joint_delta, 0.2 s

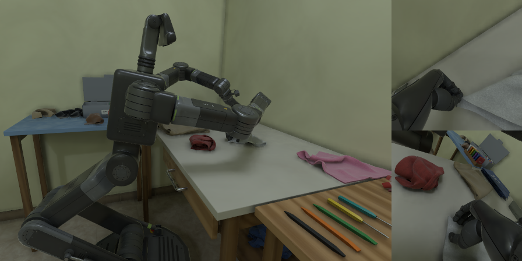R joints 88 0 -73 60 108 -91 -78, 475 98 819, -2 1 -100, -74 67 2, 27, tips 15 26 125, 21 67 125, 4 68 125, -12 68 122, -27 70 109. L joints 130 55 -124 112 64 -69 86, 550 296 865, 0 0 -100, -92 -40 0, 0, tips 14 -45 123, 21 -49 125, 4 -48 125, -13 -47 122, -28 -49 110. Torso joints 172. Base. Camera 105 -900 1139, 17 95 -26, 99 -17 4

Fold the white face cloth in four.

R498500499499499501498500t500500500i500500500m500499500r500500500l500500500 Lt506472485i497518491m501507496r500500500l500500500 B500500500
